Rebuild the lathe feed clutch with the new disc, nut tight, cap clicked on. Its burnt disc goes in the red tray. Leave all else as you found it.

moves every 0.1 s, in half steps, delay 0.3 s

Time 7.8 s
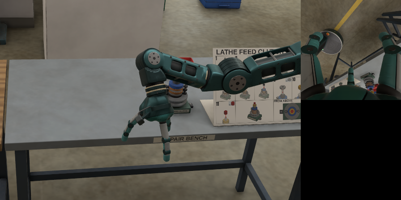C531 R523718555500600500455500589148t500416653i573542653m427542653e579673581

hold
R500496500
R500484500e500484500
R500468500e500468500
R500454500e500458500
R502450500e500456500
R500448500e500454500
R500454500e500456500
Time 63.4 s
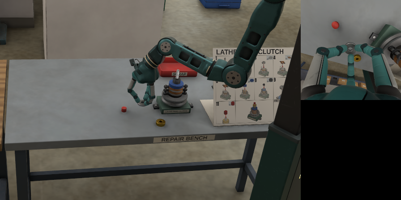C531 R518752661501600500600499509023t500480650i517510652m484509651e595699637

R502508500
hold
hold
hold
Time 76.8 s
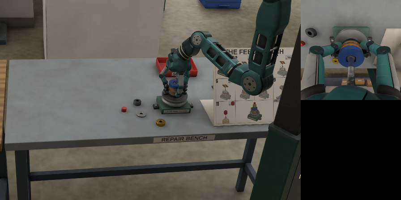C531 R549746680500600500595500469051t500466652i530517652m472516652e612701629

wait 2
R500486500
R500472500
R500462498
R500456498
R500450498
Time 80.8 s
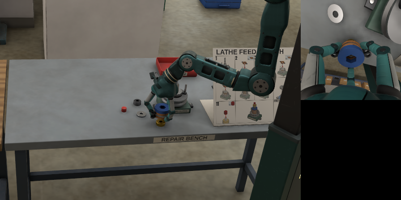C531 R536758648501600500600499502050t500466652i530517652m473516652e616701629

Ri460473473m538480476
Ri460473473m538480476
Ri460473473m538480476
R500500500t500526489i468478482m530484484
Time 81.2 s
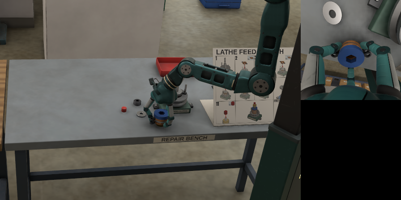C531 R536762648500600500600500502050t500466652i530517652m473516652e616701629

Rt500509497i488492496m511494496
Rt500499500i500500501m500500501
Rt500499500i501500500m499500500
Rt500499500i501501500m499500500
Rt500499499i501501499m499501499
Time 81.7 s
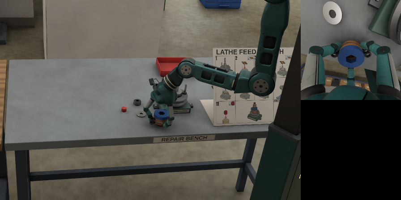C531 R536762648500600501600500502052t500465652i531518652m472516652e616701629

Rt500495500i504502500m494503500
Rt500491501i507504500m490506500
Rt500493501i506503500m492505500
Rt500497500i503502500
R500496500m499501500
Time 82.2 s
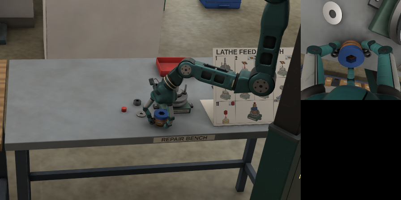C531 R536762648500600500600500502065t500458652i536521653m465520652e616701629

R500478500
R500456500
R500430500500502500500
R500408500500504500500
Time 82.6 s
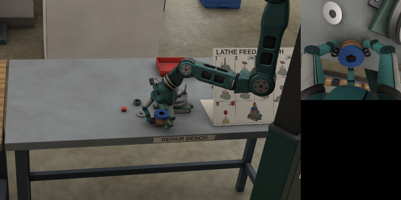C531 R536760648500600500600500502073t500455652i539522652m461523652e616701629

R500394500500506500500
R500392502500506498500
R501394506498506499500
R505398513500508498500t500502500i498499500m502499500
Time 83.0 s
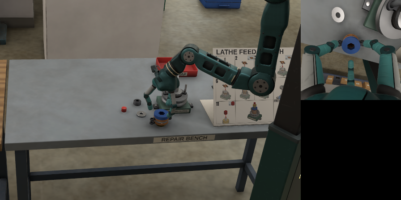C531 R536743648499600501600501500073t500455652i539522652m461523652e615701629

R513416530500512498500t500506500i492496499m508496499
R520436551500516498500t500502500i498499500m502499500
R529460573500520498500t500507499i491495498m509495498
R538478590500522498500t500498500i502501500m498501500
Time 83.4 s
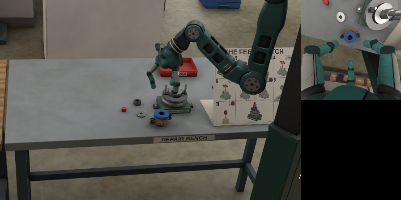C531 R537722651500600500600501493068t500458652i537521652m463521652e607701632

R541492595500524498500m497502501
R540498591500522500500i505503501
R531506571502518500500
R522514548502512500500
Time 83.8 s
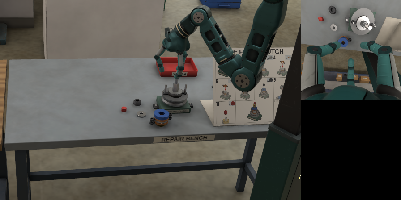C531 R543716666500600499598500480061t500460652i533519652m467519651e604701634

R510534526502506500500
R505554511
R500570502501502498500
R500578500
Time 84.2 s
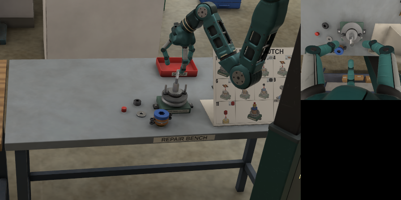C531 R549718679499600499595500469068t500457652i537521652m463521653e603700637

R500582498
R500578500
R500562500
R500544500
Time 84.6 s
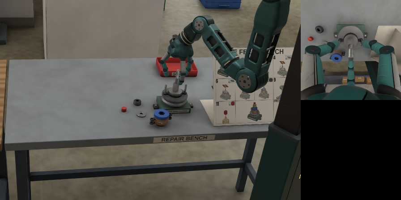C531 R549735680501600500595499468068t500457652i537521652m463521653e609701631

R500524500
hold
hold
Rt500502500i498499500m503498500
